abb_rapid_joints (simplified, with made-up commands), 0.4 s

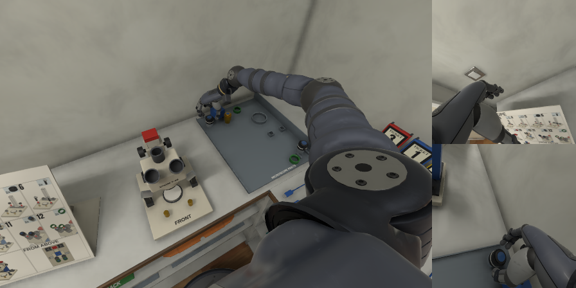R joints 61 58 -75 59 111 -47 -51, 612 -437 67, 0 0 -100, 80 60 0, 48, tips 15 16 125, 23 79 125, 6 78 126, -10 40 66, -21 39 60. L joints 103 47 -70 104 75 -96 54, 550 200 443, 0 0 -100, -100 0 0, 96, tips 15 12 123, 21 -106 124, 4 -106 125, -13 -107 122, -28 -104 102. Torso joints 738. Base. Head -40 50. Camera 109 -50 644, 49 -41 -77, -64 -76 0
T_ROB_R: MoveAbsJ [61.3,58.0,-75.0,59.3,111.1,-46.8,-51.2], v10, fine, tool0;
T_ROB_R: g_MoveTo 47.7;
T_ROB_R: Set_thumb [15.3,15.6,124.5];
T_ROB_R: Set_index [23.4,78.6,125.5];
T_ROB_R: Set_middle [6.3,78.0,125.5];
T_ROB_R: Set_ring [-9.7,40.0,66.2];
T_ROB_R: Set_little [-21.5,38.6,60.1];
T_ROB_L: MoveAbsJ [103.1,46.8,-70.2,104.0,74.8,-95.7,53.6], v10, fine, tool0;
T_ROB_L: g_MoveTo 96.0;
T_ROB_L: Set_thumb [15.1,12.0,123.1];
T_ROB_L: Set_index [21.1,-105.7,124.2];
T_ROB_L: Set_middle [4.0,-106.2,125.3];
T_ROB_L: Set_ring [-12.5,-106.9,121.6];
T_ROB_L: Set_little [-28.1,-104.4,102.2];
Set_torso [737.5];
Set_base [0.0,0.0,0.0];
Set_head [-40.1,50.4];

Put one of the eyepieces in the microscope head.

T_ROB_R: MoveAbsJ [59.5,56.8,-74.4,57.6,111.6,-45.5,-53.1], v40, fine, tool0;
T_ROB_R: g_MoveTo 48.4;
T_ROB_R: Set_index [23.4,78.7,125.5];
T_ROB_R: Set_middle [6.3,78.2,125.6];
T_ROB_R: Set_ring [-9.7,40.0,66.6];
T_ROB_R: Set_little [-21.1,38.7,60.3];
Set_head [-40.1,50.2];
